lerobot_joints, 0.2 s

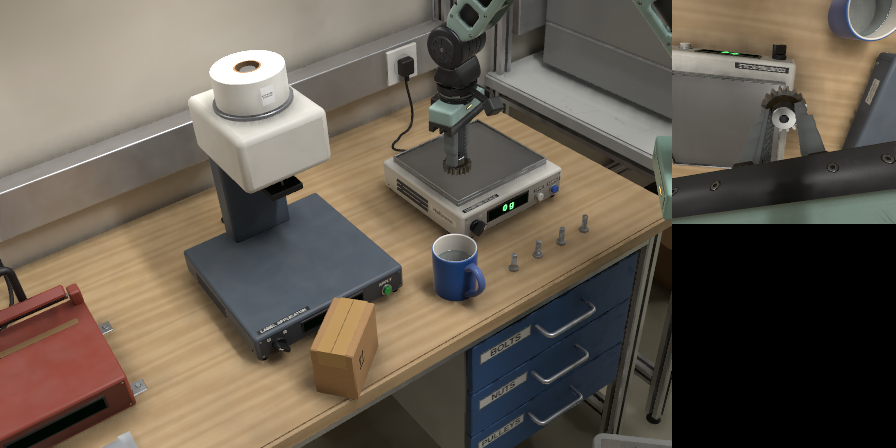R joints -3 30 -21 119 18 35 -4, 639 -225 185, 0 0 -100, 44 90 0, 25. Torso joints 731. Camera 526 963 950, 23 -76 -60, -97 -22 -10
{"j1.pos": -3.3, "j2.pos": 29.5, "j3.pos": -21.2, "j4.pos": 118.6, "j5.pos": 17.9, "j6.pos": 34.8, "j7.pos": -4.3, "grip.pos": 22, "t1.pos": 731.1}

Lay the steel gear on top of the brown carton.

{"j1.pos": -11.0, "j2.pos": 29.9, "j3.pos": -21.8, "j4.pos": 116.1, "j5.pos": 17.6, "j6.pos": 37.1, "j7.pos": 5.1, "grip.pos": 0, "t1.pos": 731.2}
